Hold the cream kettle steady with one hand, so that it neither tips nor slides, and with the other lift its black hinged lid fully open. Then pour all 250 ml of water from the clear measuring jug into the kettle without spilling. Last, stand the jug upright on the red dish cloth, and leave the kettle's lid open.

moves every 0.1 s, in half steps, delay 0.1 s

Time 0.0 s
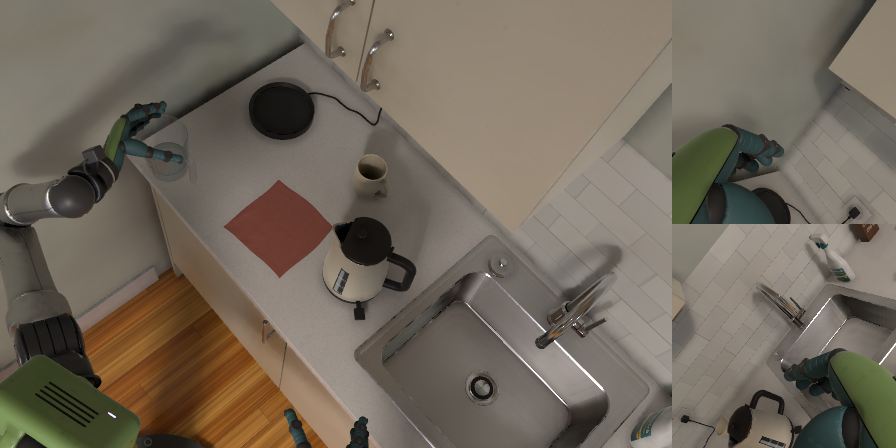C562 R528755299495529596595531495096t515488623i521606624m504606625r487607622l472604602e536789198 L455768433587533536535507407096t515512623i521394624m504394625r487393622l472396602e370820412

hold
Lm500502500
Li498500500m500519499r500511501l500502501
Li496500500m500544485r500542494l502524507
Li495500500m501554462r502563467l506554496
Lm502539457r503549448l507560468
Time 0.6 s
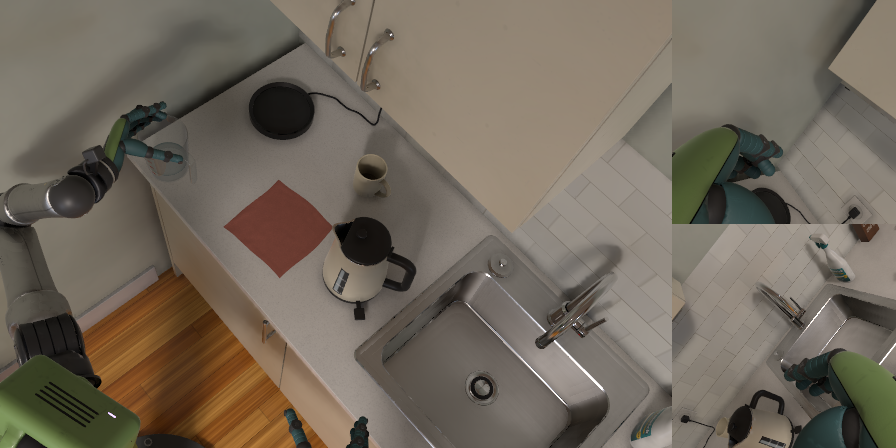C562 R528755299495529596595531495096t515488623i521606624m504606625r487607622l472604602e536789198 L455768433587533536535507407091t515512623i519395624m504418622r487411622l472403606e370820412

Li498500500m502516470l505537455
Lm501504488l501510466
Lm500501494l500500486
Li500501500m500500496r500500495l500499494
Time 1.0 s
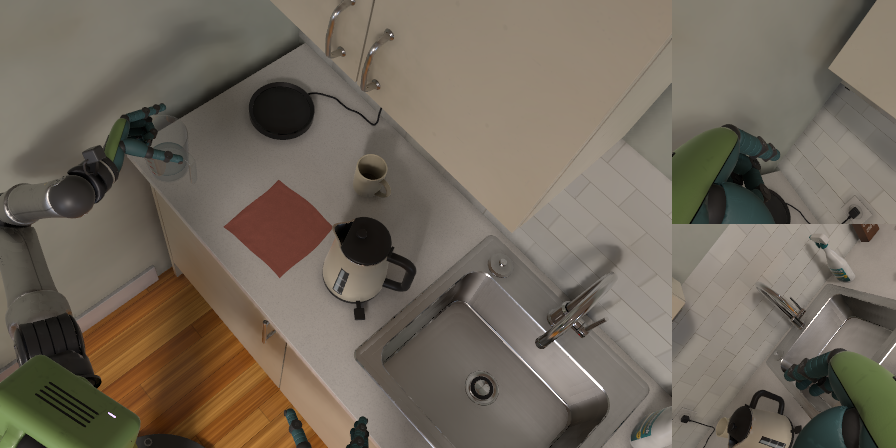C562 R528755299495529596595531495096t515488623i521606624m504606625r487607622l472604602e536789198 L455768433587533536535507407072t515512623i515395624m506456579r490460571l479462566e370820412

R505510509t500506501i500494501m500494500r500494500l500496502 Lt500494501i500506501m500500497
R515526521497498499500t500511501i500489501m500488500r500488500l500491504 Lt500489501i500511501
R528544539t500511501i500488501m500488500r500488500 Lt500488501i500514501
R539558554497496499500t500512500i500488500m500488500r500488500 Lt500487500i500514500
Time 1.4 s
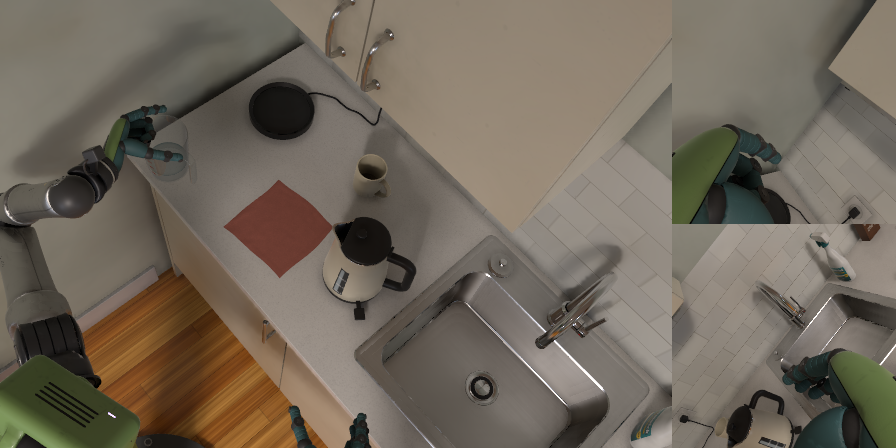C562 R529758301495529595595531495090t515494624i521599626m504600625r488600622l472600605e537791199 L455768433587533536535507407062t515506624i515402625m506456575r490460566l479461560e370820412

R542570563495494499500t500512500i500489500m500488500r500488500l501495503 Lt500488500i500513500
R546576566495494499500t500512500i500490500m500488500r500488500l501490503 Lt500487500i500513500
R547578568495494499500t500505500i500499500m500499500r500495500l500490502 Lt500488500i500505500
R546576566495496499500t501517498i500492499m500496499r500496500l500491501 Lt500496500i500505500
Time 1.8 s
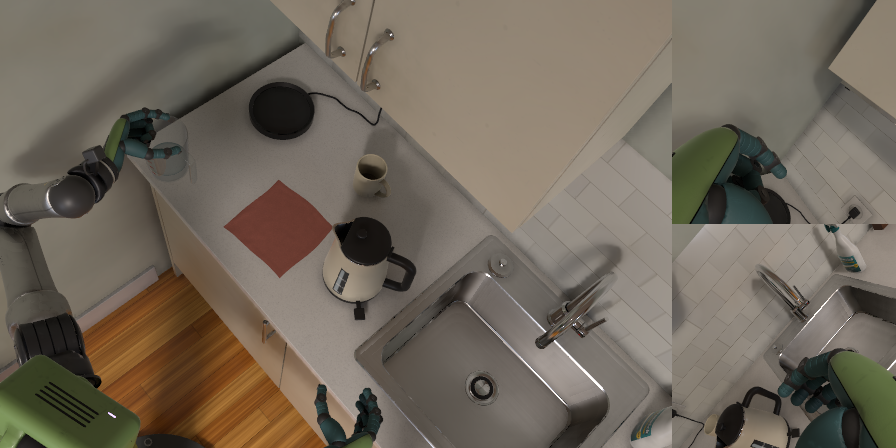C562 R538772314491533594595530498060t515509624i521584626m504584625r488584622l473591608e539800205 L455768433587533536535507407037t515490624i515420625m506456575r490460566l479461560e370820412

R546576566496496498500t500503500i500496500m500496500l500496500e508540533 Lt500498500
R547576568497496495500t500508500i500494500m500495500l500498500e505540532 Lt500498500
R547576568499496491500t499495500i500501500e503544533 Lt500501500
R547576568500494488500t500496500i500501500e500546535 Lt500494499i500507499m500500499r500499499l500500499
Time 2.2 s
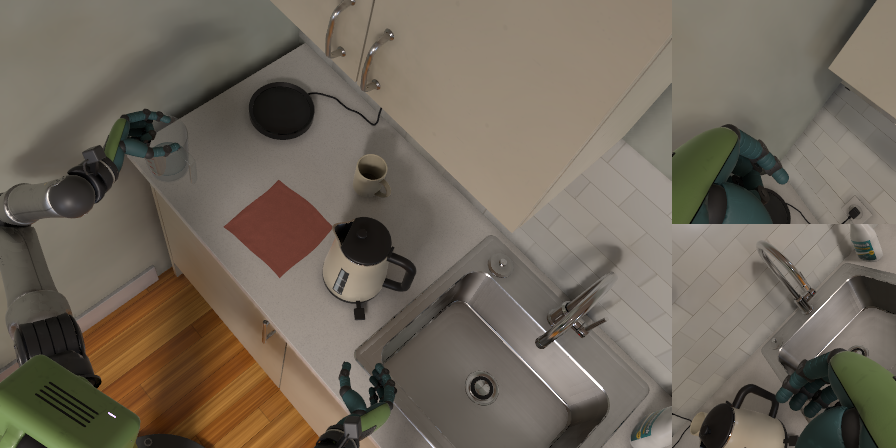C562 R548789329488536593596528501046t515518624i521578625m504580625r488580622l473582609e541809212 L455768433587533536535507407029t515484624i516424625m506456575r490460566l479461560e370820412

R546576566501494486500e498546536 Lt500498500i499500500m500500499r500499500l501500500
R546576566501496486500e497544539 Lt500494500i500504500
R546576566501496486500e497542541 Lt500501500i500497500m500500501
R547576568503496485500e495540542 Lt500501500i500498500
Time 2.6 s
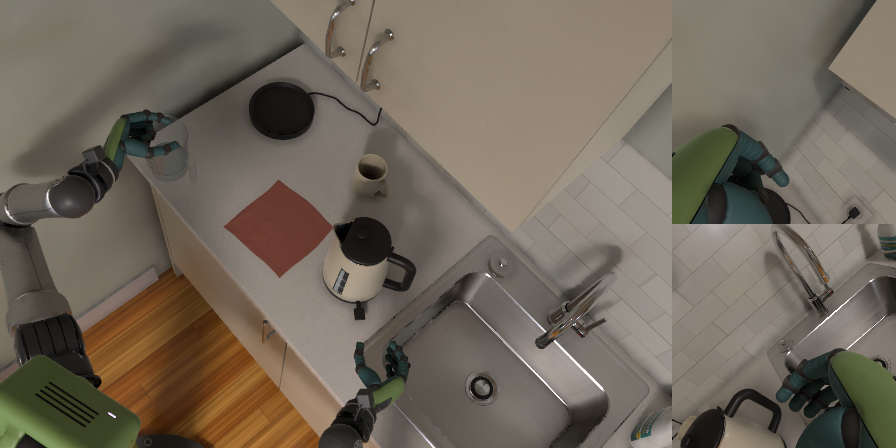C562 R558805344488537592598519506050t515515624i521579625m504579625r488580622l472582609e541819220 L455768433587533536535507407024t515481624i515427625m506456574r490459566l479461560e370820412

R546576566501496486500
R546574566500496488500
R547574568499494491500
R549576567498494492500
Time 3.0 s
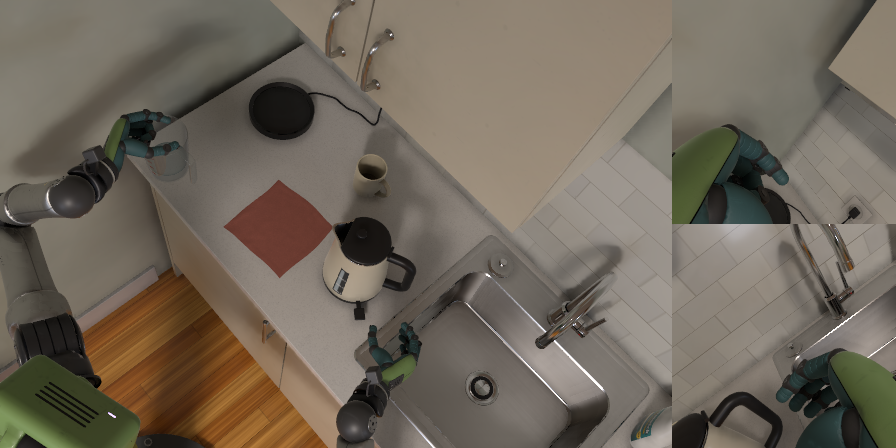C562 R568822358488538592599508510050t515514624i521579625m504579625r488580622l472582609e539827230 L455768433587533536535507407026t515481624i515425625m506456575r490459566l479461560e370820412

R549574567498496492500e492512565
R550574568499498494500e492506570
R547570565497496495500e490502573
R544566560497496495500e487498577
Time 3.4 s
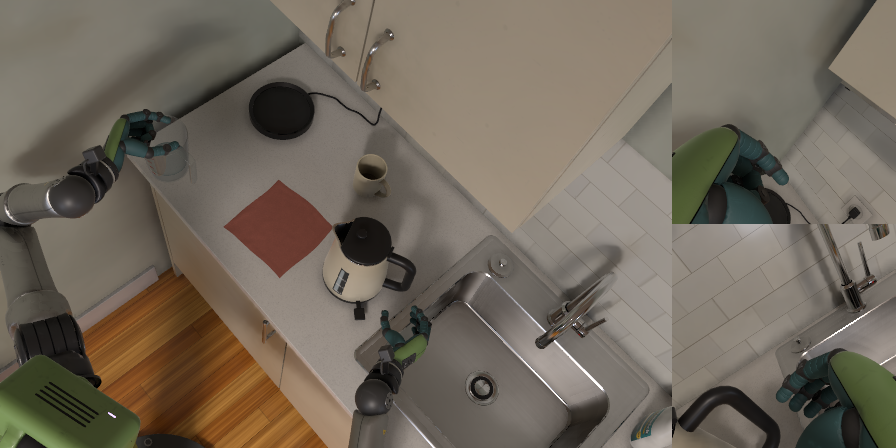C562 R578839373486540591599503514050t515514624i521579625m504579625r488580622l472582609e538830244 L455768433587533536535507407026t515481624i515425625m506456575r490459566l479461560e370820412

R538554552498498497500e488492570
R528540539498500497500
R519520521
R510506508
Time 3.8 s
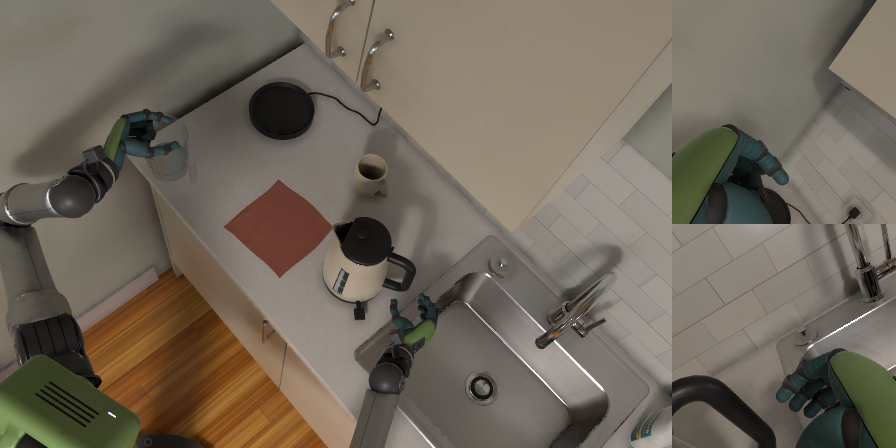C562 R585851384484542589599500517050t515514624i521579625m504579625r488580622l472582609e535829258 L455768433587533536535507407026t515481624i515425625m506456575r490459566l479461560e370820412

R504500500500500500500
R500500500
hold
hold
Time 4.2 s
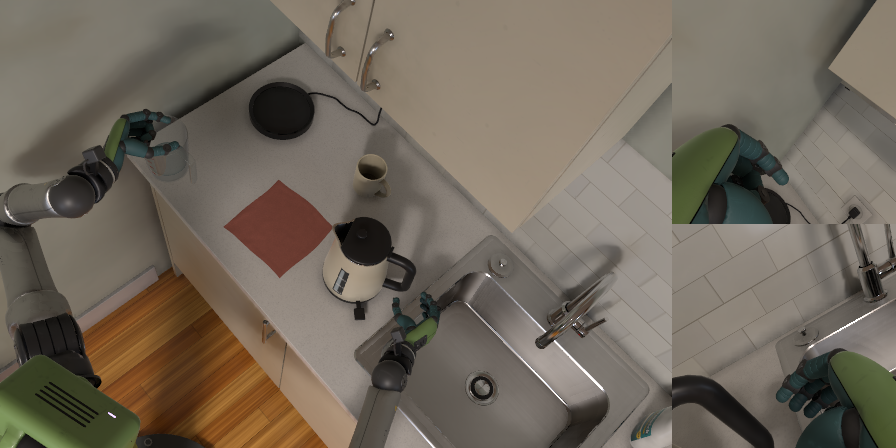C562 R586852385485543589599500517050t515514624i521579625m504579625r488580622l472582609e535829260 L455768433587533536535507407026t515481624i515425625m506456575r490459566l479461560e370820412

hold
L501502502
L504504502498500501500
L506506503497502502500e506504503
L510508506497502502500e511508503
L513512506497502502500e511508503
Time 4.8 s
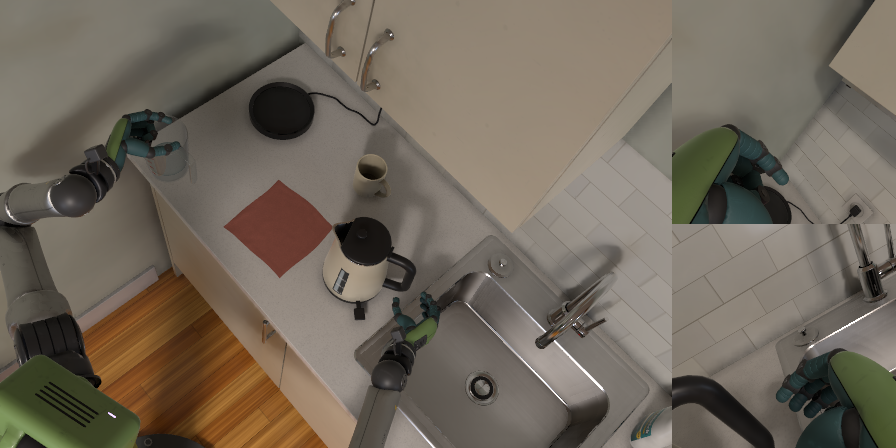C562 R586852385485543589599500517050t515514624i521579625m504579625r488580622l472582609e535829260 L455769433587534535535506406026t515481624i515425625m506456575r490459566l479461560e371820412

L516514507495504503500e512508505
L518516508495504503500e515510505
L522518510493506504500e517510506
L527520510493506504500e520510507
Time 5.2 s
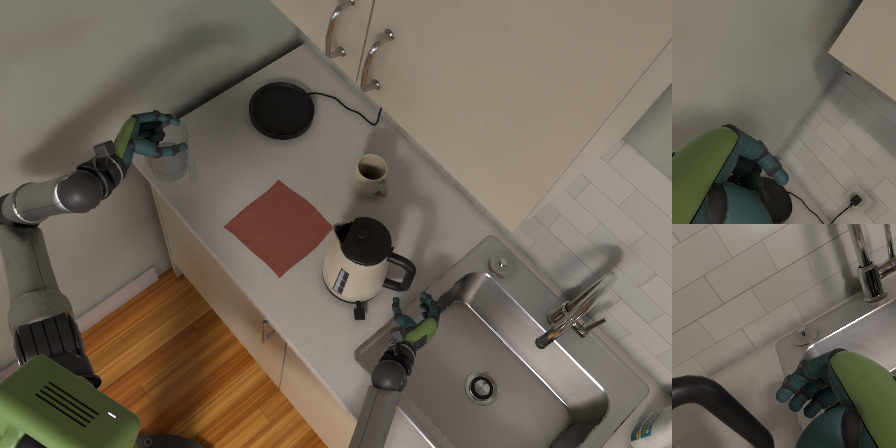C562 R586852385485543589599500517050t515514624i521579625m504579625r488580622l472582609e535829260 L459772435588537531532503405026t515481624i515425625m506456575r490459566l479461560e374822413

L530520508493506504500e525510506
L534522506491508505500e527510507
L538524505492510507500e530508508
L544524504492510507500e533508509
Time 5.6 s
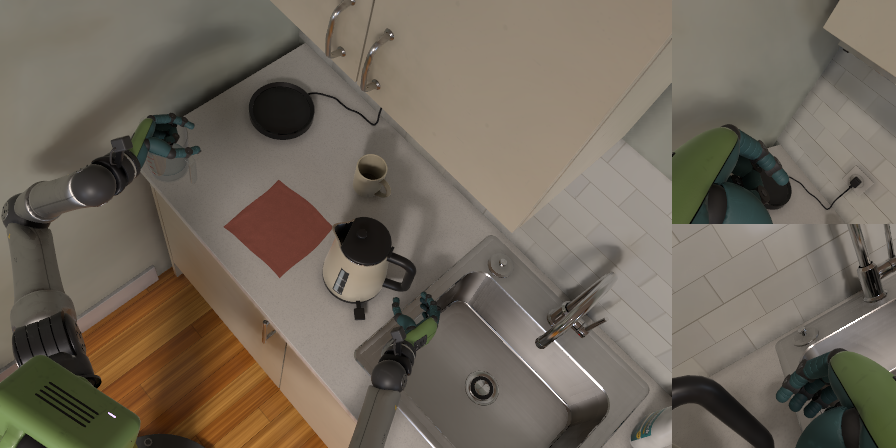C562 R586852385485543589599500517050t515514624i521579625m504579625r488580622l472582609e535829260 L465777436588541524527499404026t515481624i515425625m506456575r490459566l479461560e379824414

L547524500493510509500e537506511
L550526498493512509500e538506510
L556528497492512507500e541504511
L564530495491512508500e544504511
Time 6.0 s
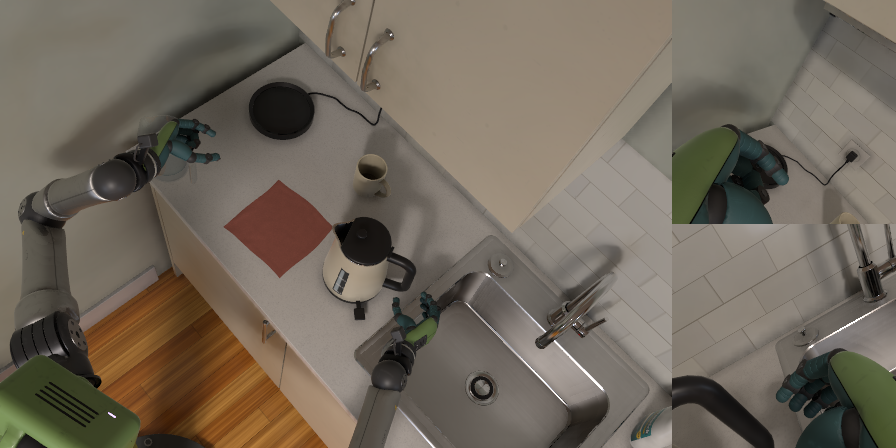C562 R586852385485543589599500517050t515514624i521579625m504579625r488580622l472582609e535829260 L475782436587548515520495402026t515481624i515425625m506456575r490459566l479461560e386825417

L568532490489514509500e547502509
L571534486488514507500e549502508
L578536482487514505500e553502508
L582538477486512508500e555498507
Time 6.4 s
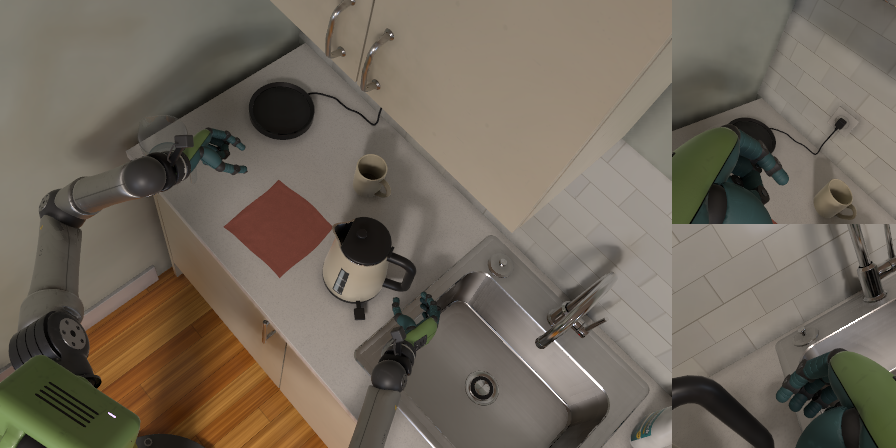C562 R586852385485543589599500517050t515514624i521579625m504579625r488580622l472582609e535829260 L490790434584554502510488401026t515481624i515425625m506456575r490459566l479461560e396826419

L583538472486512508500e557492506
L583536467489512509500e554490505
L581534464492514510500e554486505
L580532462494512510500e556480504
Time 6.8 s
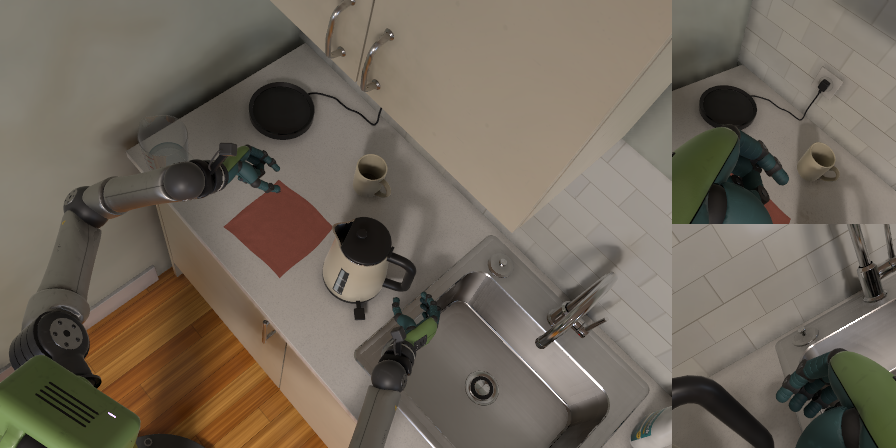C562 R586852385485543589599500517050t515514624i521579625m504579625r488580622l472582609e535829260 L508798427581558490503479402026t515481624i515425625m506456575r490459566l479461560e409824420

L576530460495510512500e555474503
L572528460498510513500e552470502
L567526460500510512500e549468501
L560522464503508512500e547464500
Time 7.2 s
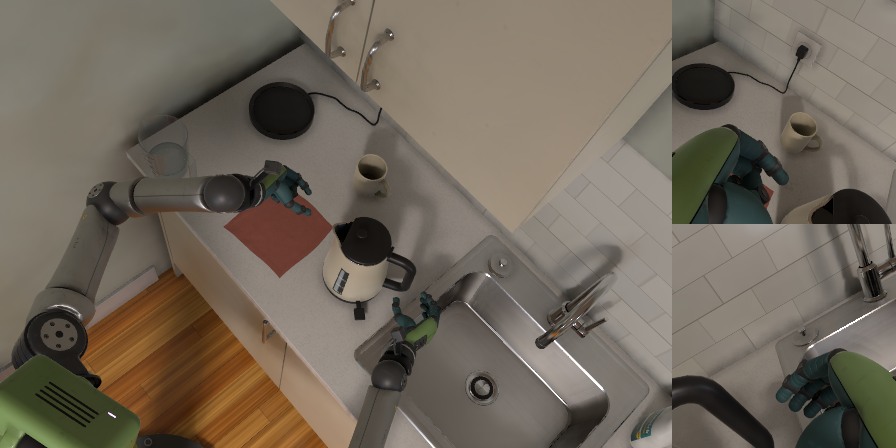C562 R586852385485543589599500517050t515514624i521579625m504579625r488580622l472582609e535829260 L524805418574565481496476403026t515481624i515425625m506456575r490459566l479461560e421819421

L555520468504506511500e546460499
L548518472507504512500e540460497
L544516476509502511500e537458497
L538514482511500510500e533456497
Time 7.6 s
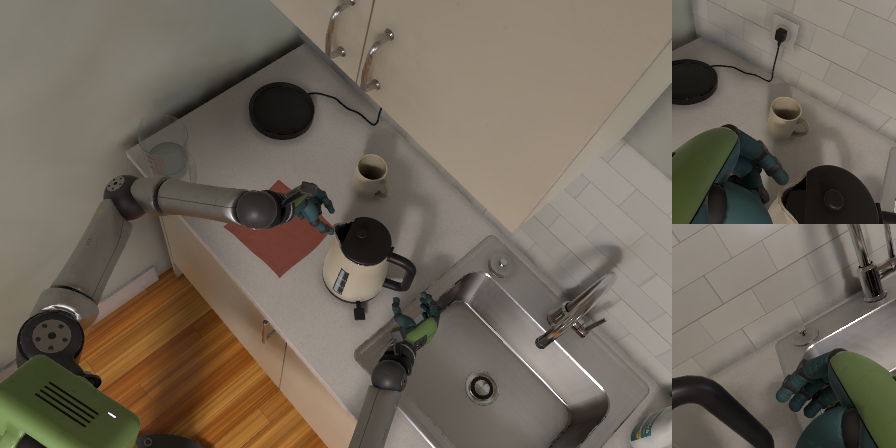C562 R586852385485543589599500517050t515514624i521579625m504579625r488580622l472582609e535829260 L536810411567572480494479402026t515481624i515425625m506456575r490459566l479461560e431811421

L532512488511500510500e529458494
L527508495511500510500e525460495
L524506497510498508500e522460494
L519504500511498507500e519462493
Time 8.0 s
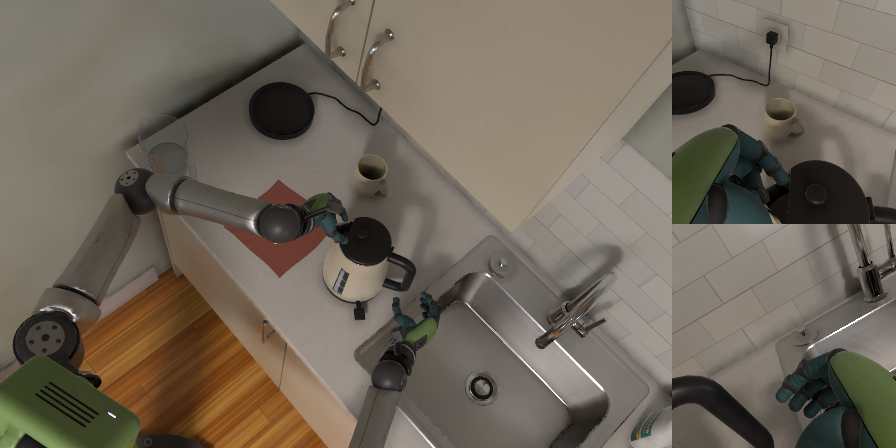C562 R586852385485543589599500517050t515514624i521579625m504579625r488580622l472582609e535829260 L543813409561578486495486401026t515481624i515425625m506456575r490459566l479461560e438801420

L516502504511498507500e517464493
L513502506510496506500e513468495
L510500508509496504500e510470494
L508498509508498505500e509474495
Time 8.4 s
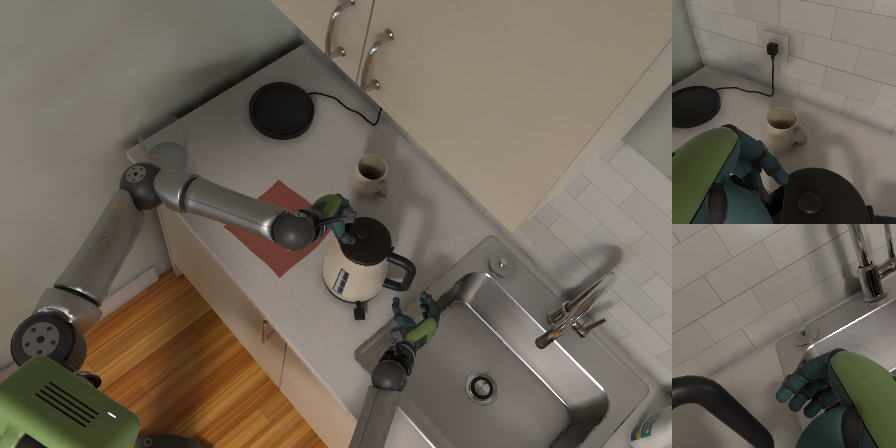C562 R586852385485543589599500517050t515514624i521579625m504579625r488580622l472582609e535829260 L547813410557582494498494400026t515481624i515425625m506456575r490459566l479461560e442794418

L505498509506498503500e507480496
L504498507505496501500e505484497
L503498505504498502500e505488497
hold
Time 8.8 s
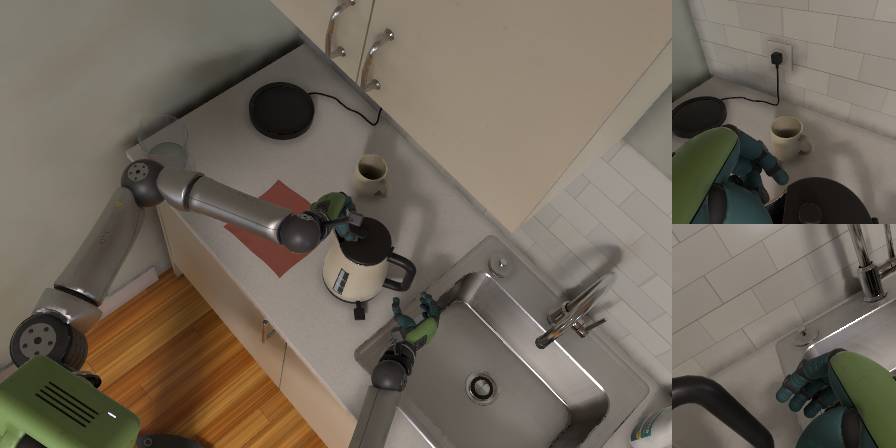C562 R586852385485543589599500517050t515514624i521579625m504579625r488580622l472582609e535829260 L548813412555583499500499400026t515481624i515425625m506456575r490459566l479461560e443789417

hold
R500506519t500502500i500498500m500499500r500498500l500498500 L512516500t500498500i500501500
R498514536t500503500r500496500l500496500 L522532498502500499500t500497500i500502500
R496518544t501513499i500494500m500497500r500496500 L527542498502502499500t501491499i501508499m500500498r500500498l500499498
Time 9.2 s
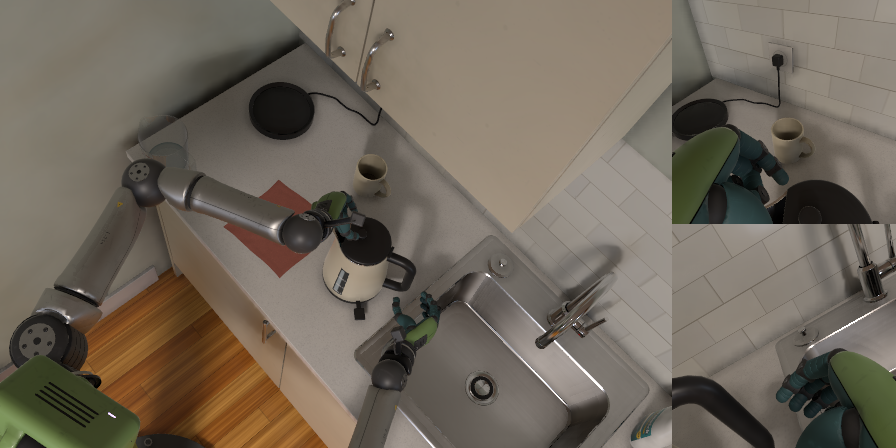C562 R586853386485543589599500517049t515515624i521579625m504579625r488580622l472582609e534828262 L549814412554584500500500400025t515481624i515425625m506456575r490459566l479461560e444789417

R496516537t500502500i500499500m500499500 L522540498t500499500i500501500m500500499r500501500l500499500
R496512533t500510498i500494499m500496499 L513536499t500493499i500507499m500500498r500500499l500500499
R497512527t499496501i500501500m500499500 L507528500t499504501i499497501m500500501r500500501l500500501
R498508517i500501500 L502516499
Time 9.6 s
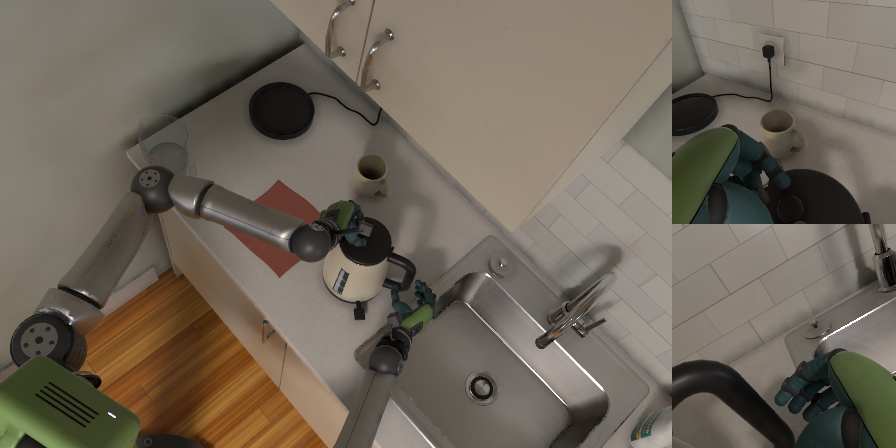C562 R585856395484543589599500517038t516522624i521574625m504576625r488576622l472578609e530827272 L554823412555584500500500400018t516476624i516430625m506457573r490460565l479461559e447793416

Ll500500501
R500500500t500498500 Li500499500
hold
hold
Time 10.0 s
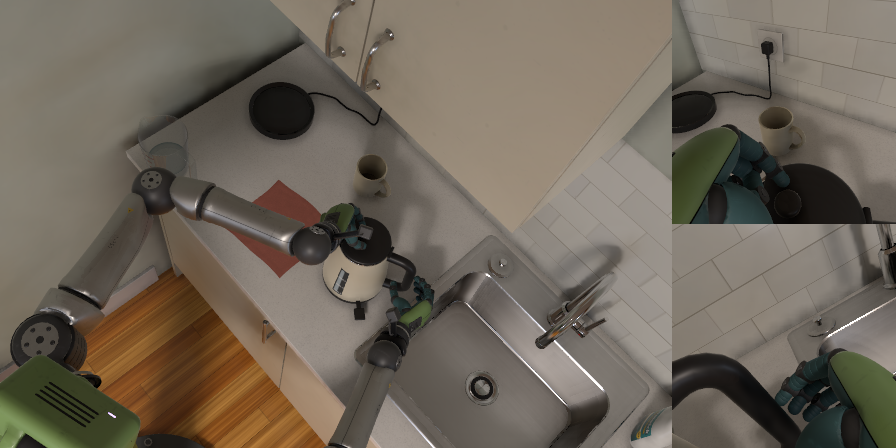C562 R585857397485542589599500517042t515519625i521575625m504576625r488576622l472578609e529827276 L554825412555584500500501400023t515479625i515427626m506457574r490460566l479461560e448794416

Rt500503500i500498500m500498500r500497500l500497500
Rt500509500i500492500m500492500r500491500l500491500 L500504500
Rt500512500i500488500m500488500r500488500l500487500 L500508500e498496501
Rt500512500i500488500m500488500r500488500l500488500 L500510500
Rt500502500i500497500m500498500r500496500l500496500 L500510500
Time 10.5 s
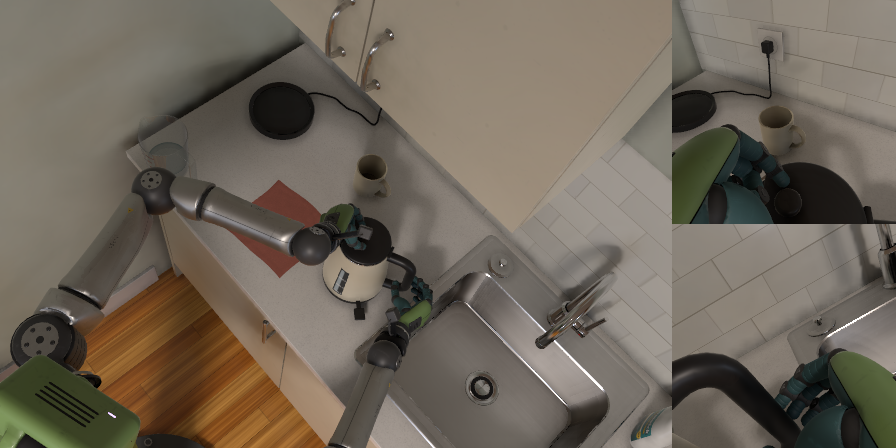C562 R585857397485543589599500517027t515526625i521568625m504568625r488568622l472569609e529827276 L554826412555584500500501400023t515479625i515427626m506457574r490460566l479461560e447794416

R500500500t501504498i500499499m500500499 L500500500
Rt502515494i500494497m500498498
Rt503524490i499488495m500494497
Ri499489496
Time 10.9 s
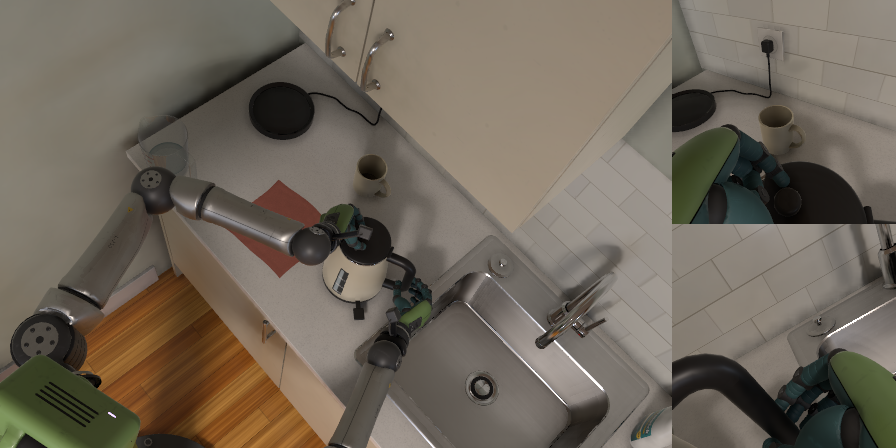C562 R585857397485543589599500517019t515531624i521564625m504567625r488563622l472565609e529827276 L554826412555584500500500400023t515479625i515427626m506457574r490460566l479461560e447793416

Rt502523491i499486496m500491497r500497500l500497500 L500500500
Rr500495498
Rt503522492 Lt500497500i500502500
Ri500487496r501496498 Lt500491500i500508500
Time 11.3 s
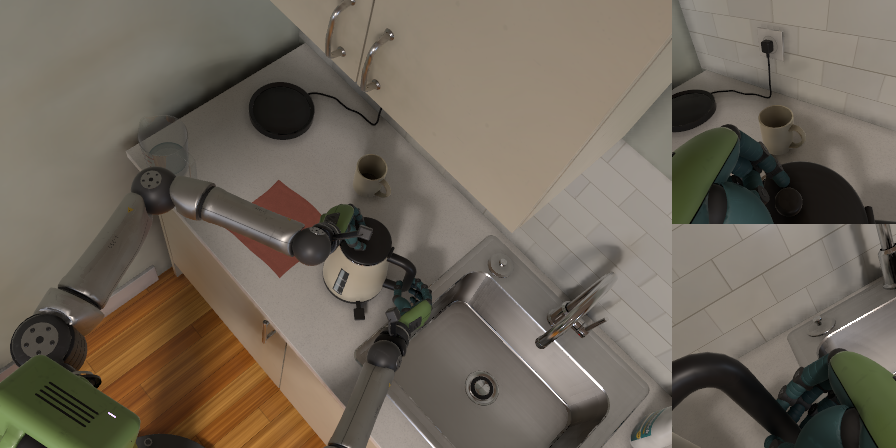C562 R585857397485543589599500517017t515533623i521564625m504566625r487563622l472563609e529827276 L554826412555584500500501400023t515479625i515427626m506457574r490460566l479461560e447793416

Lt500487500i500512500
Rt503523491r500498500 Lt500488500i501512500
Lt500492498i501507498m500500499r500500499l500500499
Lt500485495i502515495m500500497r500500497l500500497
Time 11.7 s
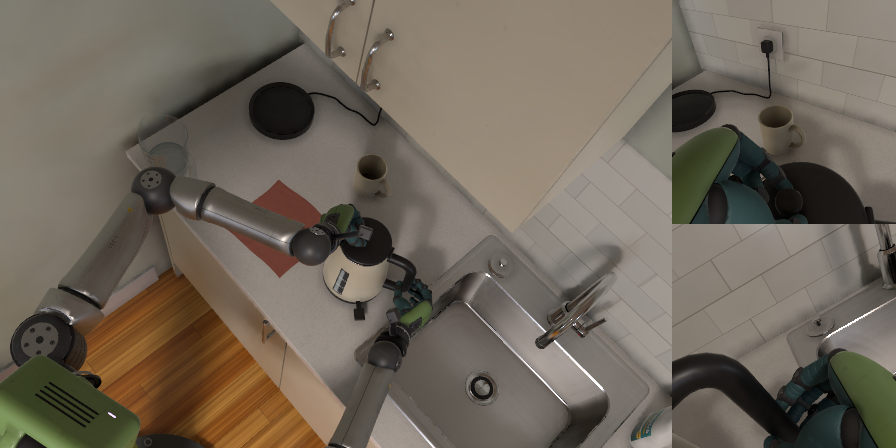C562 R585857397485543589599500517017t515532623i521563625m503566625r488562621l472562609e529827275 L554825412555584500500500400008t516470625i515437626m506457574r490460566l479461560e447793416

Lt501479492i503520492
Lt501476491i504522491m500500497r500500497l501500497
Lt501474489i505525489m500500497r500500497
Lm500500497l501499498
